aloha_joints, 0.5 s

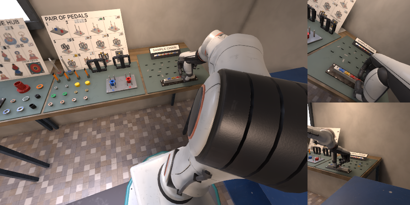R joints 40 -10 121 21 46 -62, 492 -242 25, 4 5 -100, 99 -16 3, 2, tips 24 50 154, 26 84 156, 9 61 105, -14 57 94, -30 56 84. Torso joints 251. Base. Camera 11 109 510, 59 -21 -78, -36 -93 -1
[0.695, -0.182, 2.116, 0.366, 0.810, -1.089, 0.01, 0.024, 0.050, 0.154, 0.026, 0.084, 0.156, 0.009, 0.061, 0.105, -0.014, 0.057, 0.094, -0.030, 0.056, 0.084, 0.251, 0.000, 0.000, 0.000]

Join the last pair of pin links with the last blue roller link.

[0.716, -0.172, 2.044, 0.318, 0.885, -1.085, 0.01, 0.024, 0.050, 0.154, 0.026, 0.084, 0.156, 0.009, 0.061, 0.105, -0.014, 0.057, 0.093, -0.029, 0.056, 0.084, 0.251, 0.000, 0.000, 0.000]
